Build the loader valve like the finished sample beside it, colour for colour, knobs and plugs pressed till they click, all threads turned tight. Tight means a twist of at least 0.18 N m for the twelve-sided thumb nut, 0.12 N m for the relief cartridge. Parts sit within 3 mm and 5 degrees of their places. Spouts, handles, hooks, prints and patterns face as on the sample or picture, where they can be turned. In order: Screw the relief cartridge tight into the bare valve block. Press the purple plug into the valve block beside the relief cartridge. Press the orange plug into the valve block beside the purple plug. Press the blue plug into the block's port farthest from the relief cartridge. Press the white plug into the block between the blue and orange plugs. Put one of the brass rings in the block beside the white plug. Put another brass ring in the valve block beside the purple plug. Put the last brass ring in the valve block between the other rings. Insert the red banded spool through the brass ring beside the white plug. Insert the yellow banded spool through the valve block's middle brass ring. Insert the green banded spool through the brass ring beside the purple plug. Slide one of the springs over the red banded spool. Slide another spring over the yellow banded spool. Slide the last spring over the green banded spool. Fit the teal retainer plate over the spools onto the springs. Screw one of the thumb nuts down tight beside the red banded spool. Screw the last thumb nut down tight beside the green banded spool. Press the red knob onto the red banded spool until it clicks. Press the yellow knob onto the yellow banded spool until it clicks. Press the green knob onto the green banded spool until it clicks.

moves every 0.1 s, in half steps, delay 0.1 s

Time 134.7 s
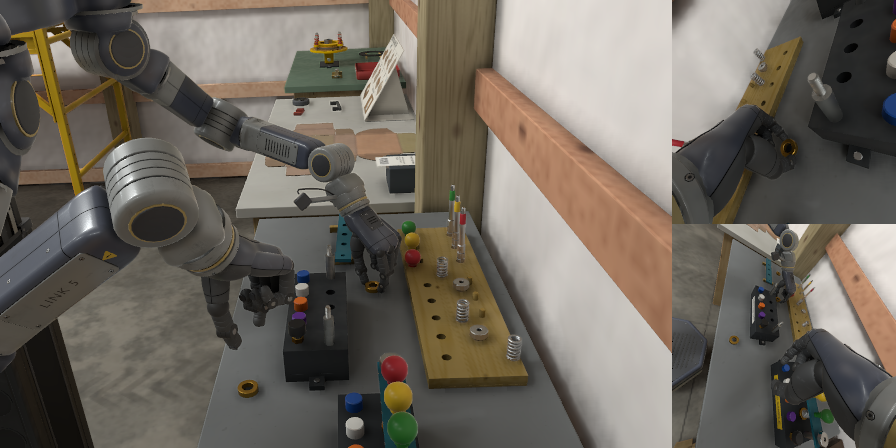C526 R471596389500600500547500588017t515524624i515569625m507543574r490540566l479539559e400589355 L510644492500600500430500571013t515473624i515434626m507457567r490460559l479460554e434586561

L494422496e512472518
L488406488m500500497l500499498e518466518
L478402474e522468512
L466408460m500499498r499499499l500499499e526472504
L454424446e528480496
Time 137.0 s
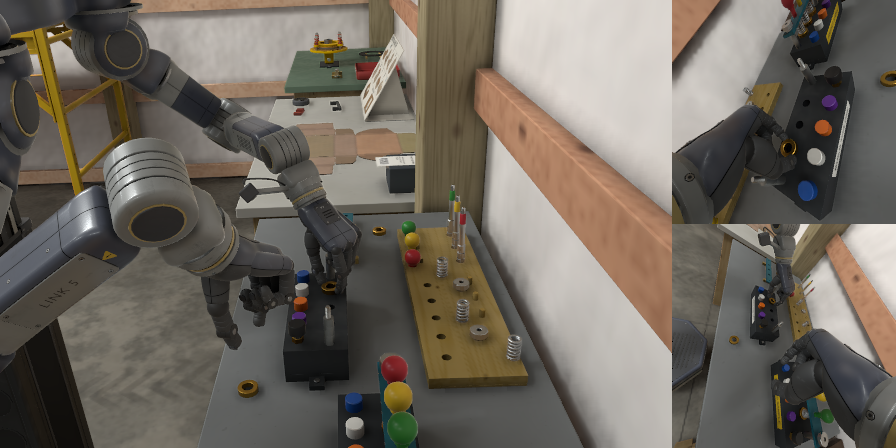C526 R471596389500600500547500588017t515524624i515569625m507543574r490540566l479539559e400589356 L492630468500600500429500571014t515473624i515434626m507455563r490457556l478458551e439586557

hold
Lt501494499i501506499
L498498502t500499500i500501500
Lt500502500i500499500
Lt500503500i500498500
Lt500503500i500496500
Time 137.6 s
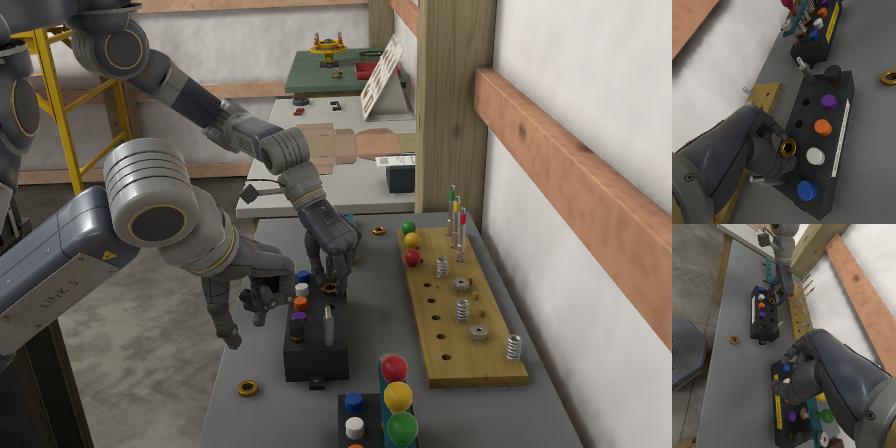C526 R471596389500600500547500588017t515524624i515569625m507543574r490540566l479539559e400589356 L492630468500600500429500571017t515475624i515432626m507455563r490457556l478458551e439586557

Lt500504500i500495500m500501503r500501502l500501501
Lt500502500m500501507r500504503l500501503
Lm500502507r500501505
L498494500t500502500i500498499m499500506r500501504l501501505
L496476500m499500505r500499505
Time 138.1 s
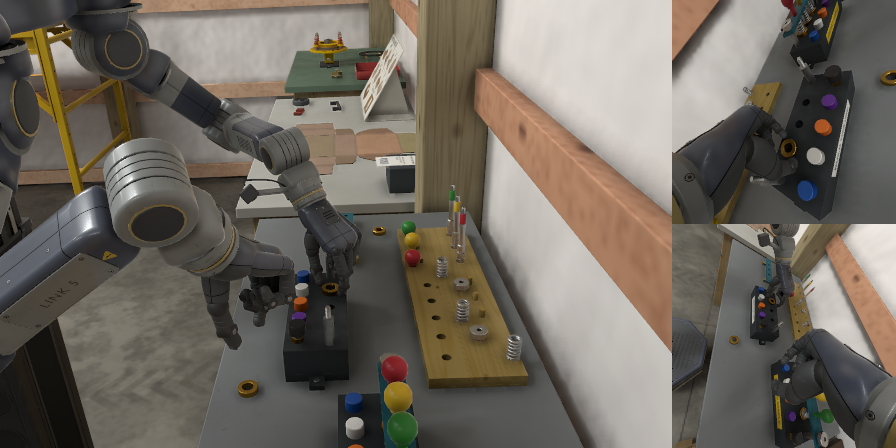C526 R471596389500600500547500588017t515524624i515569625m507543574r490540566l479539559e400589356 L492630468500600500429500571022t515479624i515427626m507456569r490460559l478459554e439586557

L492456494500504500500i500499500r500501505l500500503
L478448472500510500500m500500502l500500502
L460448446500514500500r500500502
L450462430500514500500r500500501e546488462
L444478420500516500500l501500501
